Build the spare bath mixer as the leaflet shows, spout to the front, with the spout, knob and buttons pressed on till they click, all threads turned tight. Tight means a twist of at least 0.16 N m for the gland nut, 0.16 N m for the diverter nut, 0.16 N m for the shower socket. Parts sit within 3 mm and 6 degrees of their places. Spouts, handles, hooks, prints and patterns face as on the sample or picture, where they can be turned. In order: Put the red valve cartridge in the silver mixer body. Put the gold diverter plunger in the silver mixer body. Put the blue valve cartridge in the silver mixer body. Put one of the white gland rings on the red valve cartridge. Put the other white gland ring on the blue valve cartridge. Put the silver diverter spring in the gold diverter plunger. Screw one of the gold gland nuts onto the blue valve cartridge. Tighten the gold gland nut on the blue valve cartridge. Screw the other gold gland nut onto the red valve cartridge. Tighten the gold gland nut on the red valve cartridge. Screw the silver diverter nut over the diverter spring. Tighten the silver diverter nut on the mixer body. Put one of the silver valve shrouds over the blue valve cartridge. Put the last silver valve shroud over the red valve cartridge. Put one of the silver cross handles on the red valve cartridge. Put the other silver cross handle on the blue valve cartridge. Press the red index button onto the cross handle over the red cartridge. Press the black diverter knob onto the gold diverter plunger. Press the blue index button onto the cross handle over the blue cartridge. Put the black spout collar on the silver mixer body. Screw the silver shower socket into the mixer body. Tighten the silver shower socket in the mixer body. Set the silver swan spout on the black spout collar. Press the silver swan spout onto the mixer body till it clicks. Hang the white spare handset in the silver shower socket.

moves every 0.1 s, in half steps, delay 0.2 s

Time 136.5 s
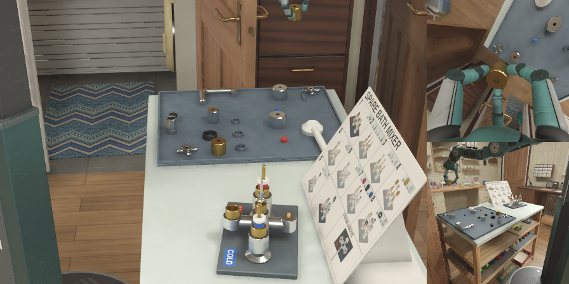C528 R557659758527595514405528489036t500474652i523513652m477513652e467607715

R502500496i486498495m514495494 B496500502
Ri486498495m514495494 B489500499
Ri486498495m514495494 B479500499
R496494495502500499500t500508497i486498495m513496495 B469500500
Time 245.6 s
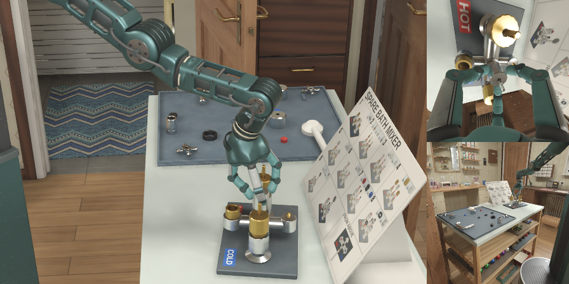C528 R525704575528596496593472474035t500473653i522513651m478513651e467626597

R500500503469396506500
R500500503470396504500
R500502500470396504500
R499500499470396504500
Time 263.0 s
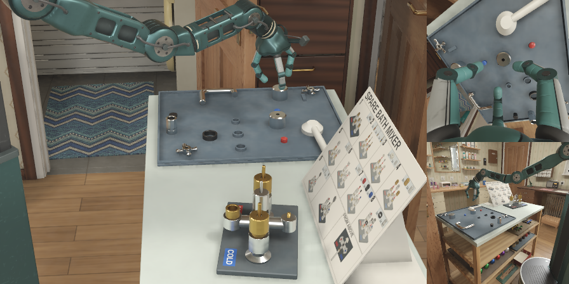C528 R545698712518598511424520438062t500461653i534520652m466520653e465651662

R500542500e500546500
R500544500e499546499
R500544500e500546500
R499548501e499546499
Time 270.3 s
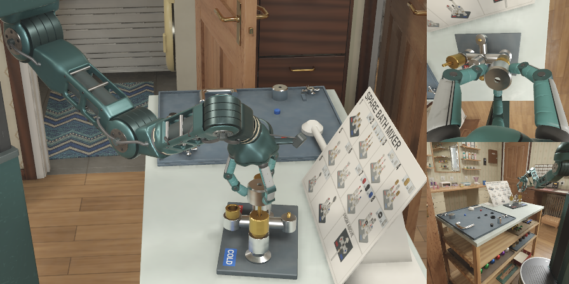C528 R523689557514598514441520422045t500470652i528516652m474515652e459665573

Rm513494495
Rm513494495
Rm513494495
R501498501m513494495
Rm513494495
R500500500m513494495
R500502500i487493495m513494495
R500514500i487493495m513494495
R501526501497500503500i487493495m513494495
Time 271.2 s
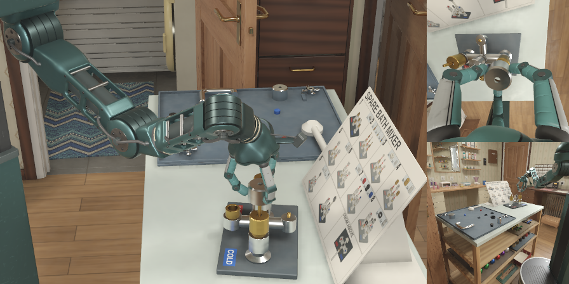C528 R523689557514598514441520422045t500470652i528516652m474515652e460665573

R501536501i487493495m513494495
R501538501i487493495m513494495
R500532500i487493495m513494495
R500522500i487493495m513494495
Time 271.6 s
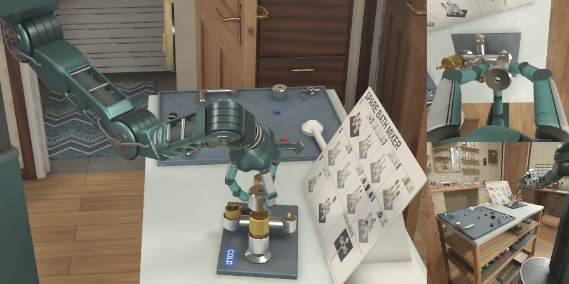C528 R524695557513598513441518421045t500470652i528516652m474515652e459668575

R499518501i487493495m513494495
R499514501i487493495m513494495
R500508500i487493495m513494495
Ri487493495m513494495
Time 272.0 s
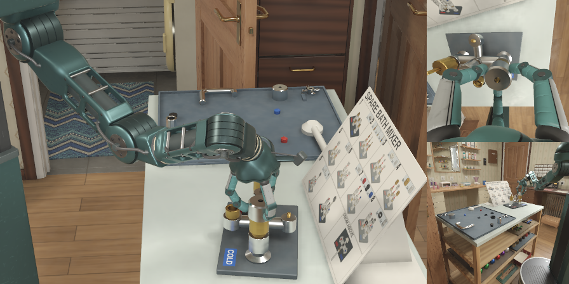C528 R524700557513598513441518421045t500470652i528516652m474515652e458670575

Ri487493495m513494495
Ri487493495m513494495
R500500500i487493495m513494495
R500514500i487493495m513494495
R500528500i487493495m513494495
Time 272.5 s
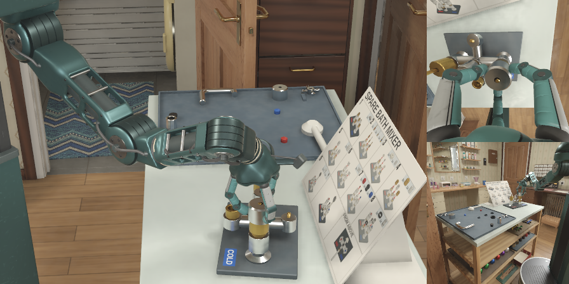C528 R524701557513598513441518421045t500470652i528516652m474515652e458670575

R499528501i487493495m513494495
R499520501i487493495m514494495
R500512500i487493495m513494495
Ri487493495m513494495
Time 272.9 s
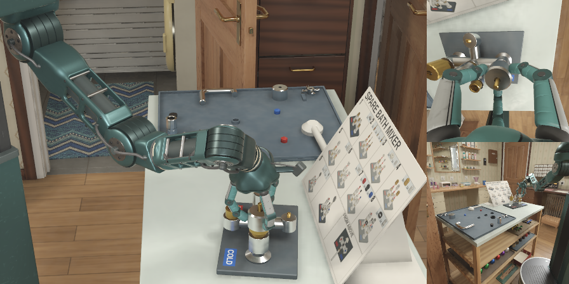C528 R524706557513598513441518421045t500470652i528516652m474515652e457672576

R500500500i487493495m514494495
Ri487493495m513494495
Ri487493495m513494495
Ri487493495m514494495
Rt500507498i490495497m510496497
Rt500502499i496498499m504499499
R500500500500502500500t500499500i501500500m499500500
Rt500499500m499501500
R500496500500498500500t500498500i501501500m499501500
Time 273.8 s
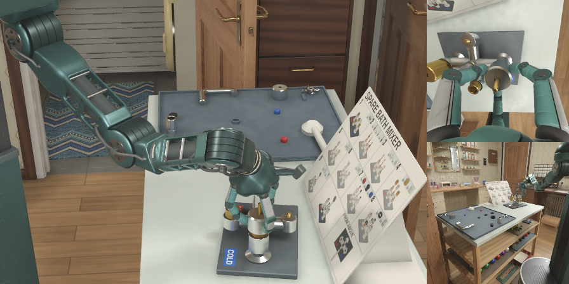C528 R524707557513598513441518422047t500469652i529517652m473516653e457672576

R500478500t500498500i502501500m498501500
R501460501t500494500i505503500m495503500
R504450507500498500500t500494500m495503500
R511448517501494501500i503502500
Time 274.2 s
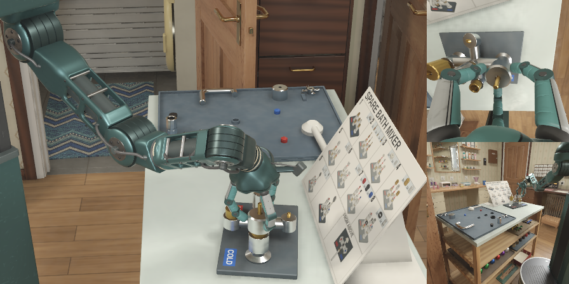C528 R524702557513598513441518421053t500465652i531518653m470517653e458670575

R524446538500490500500
R536448561497486497500
R546454576494484494500
R550462583494482492500
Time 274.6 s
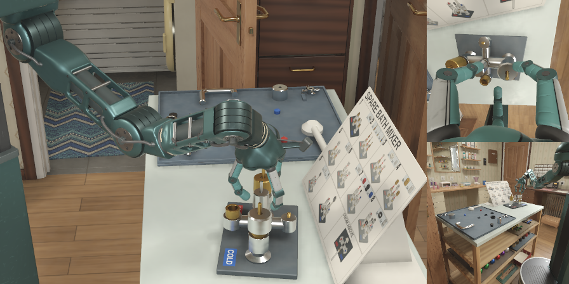C528 R529691564513598513447518417061t500461652i534520653m466519653e463665578

R551476585497480492500
R548486582497480492500
R537492565497484494500
R524496547499490496500
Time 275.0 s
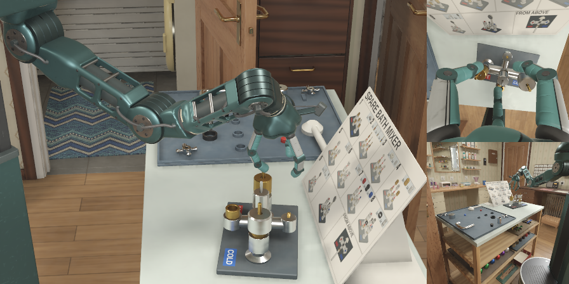C528 R538686580516598512459518411061t500461652i534520653m466519653e469662585

R513498524
R503500506500498497500
hold
R499500499500500500500
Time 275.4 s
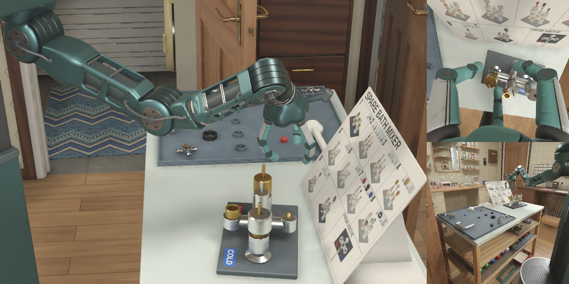C528 R543685588519598512465518408061t500461652i534520653m466519653e473661590

B500500501
B497500507
B493500518
B488500531
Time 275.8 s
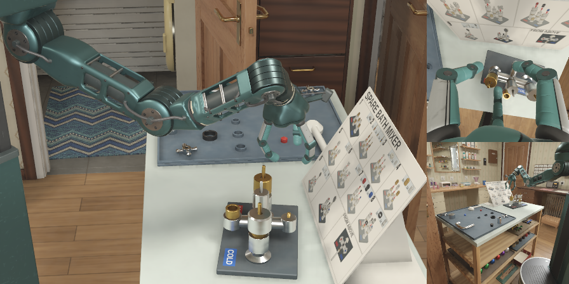C528 R543685588518598512465518408061t500461652i534520653m466519653e473661590

R496498501 B483499542
R497498503 B478499553
B475499562
R500500500 B473498568
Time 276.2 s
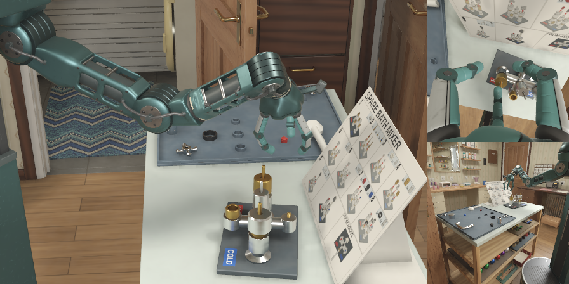C528 R540685603517598514477518404061t500461652i534520653m466519653e470661596

B471498574
B469498576
B469498576
B469498577
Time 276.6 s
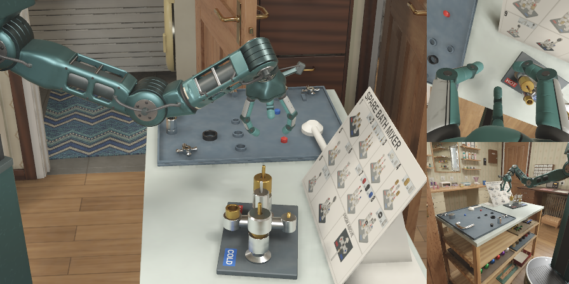C528 R530685626513598517498518402061t500461652i534520653m466519653e463661604

R500500500 B471498573
B473498567
B476498559
B479499550
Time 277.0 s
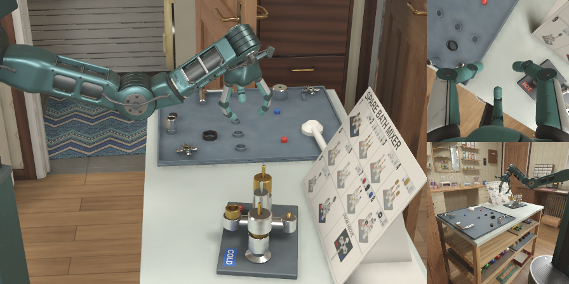C528 R515685647509598520520518404061t500461652i534520653m466519653e455661611

B483499539
R502500498 B489499528
B494499516
R502500500 B500500505
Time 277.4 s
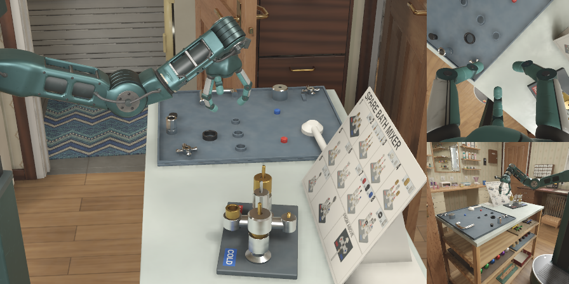C528 R506685656507598521531518407061t500461652i534520653m466519653e450661613

B508500500
B518499499
B527500500
B537500503
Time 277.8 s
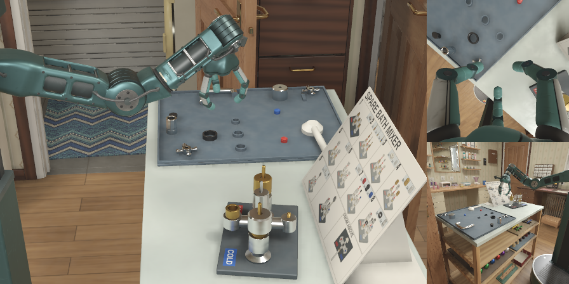C528 R505684659507597521532518407061t500461652i534520653m466519653e450661617

B545500503
B552500501
B558500501
B563500501
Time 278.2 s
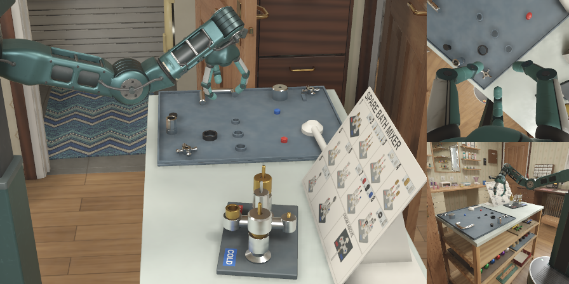C528 R506685679507598521532518407061t500461652i534520653m466519653e451661635

B567500501
B569500501
B570500501
B569500500
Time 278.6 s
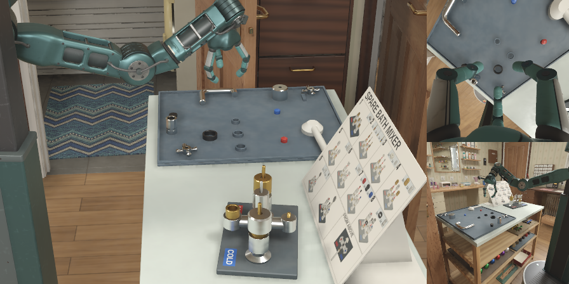C528 R507685708507598521532518407061t500461652i534520653m466519653e452661664

B566500500
B563500500
B559500500
B553500500
